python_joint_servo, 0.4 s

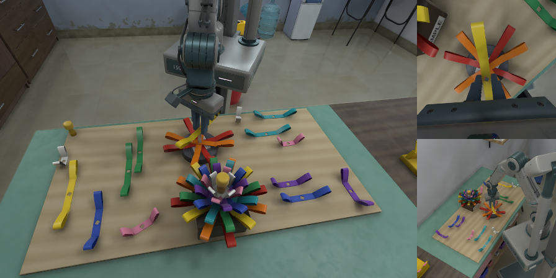R joints -25 29 -5 122 6 30 32, 454 150 108, 0 0 -100, -28 -96 0, 18. Torso joints 592. Base. Camera 866 318 545, -64 -22 -74, -36 93 4
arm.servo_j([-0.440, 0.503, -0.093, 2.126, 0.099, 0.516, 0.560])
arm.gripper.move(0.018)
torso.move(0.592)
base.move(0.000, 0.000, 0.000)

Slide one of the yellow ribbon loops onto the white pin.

arm.servo_j([-0.429, 0.508, -0.087, 2.126, 0.094, 0.511, 0.537])
arm.gripper.move(0.012)
